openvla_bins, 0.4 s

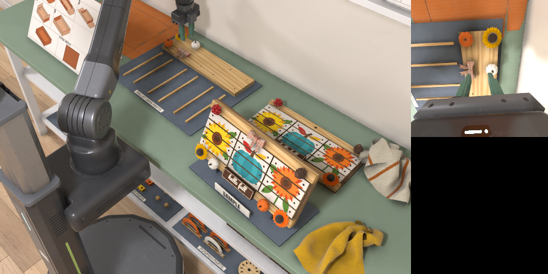R -73 -407 1921, 3 69 73, 69 -54 48, 38. Base. Camera 1229, -2 -68 -73

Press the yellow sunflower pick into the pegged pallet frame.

108 95 174 128 131 133 88 128 128 128
